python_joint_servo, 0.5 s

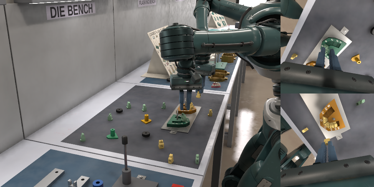R joints 109 18 -120 126 -89 60 29, 299 -47 948, 0 1 -100, 96 -27 0, 7. L joints 94 44 -109 131 81 -76 20, 319 143 940, 0 0 -100, 92 39 0, 13. Torso joints 441. Base. Camera 100 1180 1355, 34 -88 -33, -93 -36 -1
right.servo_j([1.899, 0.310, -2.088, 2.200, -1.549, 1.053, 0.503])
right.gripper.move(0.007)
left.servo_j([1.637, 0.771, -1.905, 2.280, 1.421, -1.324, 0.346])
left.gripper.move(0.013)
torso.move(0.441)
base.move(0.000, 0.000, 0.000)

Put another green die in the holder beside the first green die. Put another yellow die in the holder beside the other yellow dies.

right.servo_j([1.853, 0.294, -2.052, 2.042, -1.490, 1.094, -0.604])
right.gripper.move(0.000)
left.servo_j([1.660, 1.124, -1.936, 2.257, 1.422, -1.324, 0.860])
left.gripper.move(0.022)
